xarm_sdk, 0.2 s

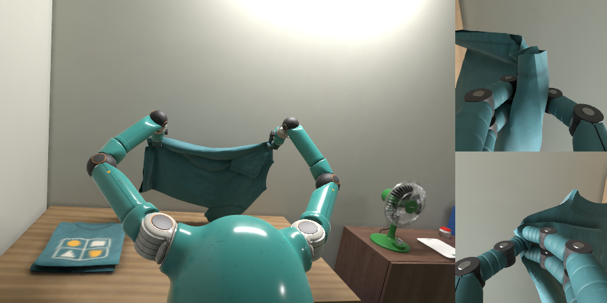R 705 -302 466, 85 -1 -53, -53 0 -85, 0, tips 0 -14 144, 12 -1 145, -12 -1 144. L 709 259 420, 84 -1 -54, 54 0 84, 0, tips 0 10 147, 12 -5 147, -12 -6 148. Base. Camera -677 250 669, 96 -23 -18, -21 -97 14
right.set_servo_cartesian([705.2, -302.5, 465.6, -121.8, -0.2, -90.3])
right.set_gripper_position(0)
right.move_thumb(0.0, -13.9, 143.8)
right.move_index(11.5, -1.0, 145.0)
right.move_middle(-11.5, -1.4, 144.0)
left.set_servo_cartesian([708.5, 258.7, 420.5, 122.5, 0.4, 89.3])
left.set_gripper_position(0)
left.move_thumb(0.0, 9.8, 146.6)
left.move_index(11.5, -5.5, 147.2)
left.move_middle(-11.5, -5.7, 148.0)
base.move(0.0, 0.0, 0.0)

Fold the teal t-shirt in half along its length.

right.set_servo_cartesian([688.0, -303.5, 446.6, -124.5, -0.4, -90.3])
right.move_thumb(0.0, 3.7, 135.2)
right.move_index(11.5, -15.1, 137.2)
right.move_middle(-11.5, -12.5, 138.1)
left.set_servo_cartesian([690.7, 259.2, 401.0, 124.9, 0.2, 89.3])
left.move_thumb(0.0, -16.2, 132.0)
left.move_index(11.5, 13.2, 137.5)
left.move_middle(-11.5, 15.9, 137.2)
base.move(0.0, 0.1, 0.0)
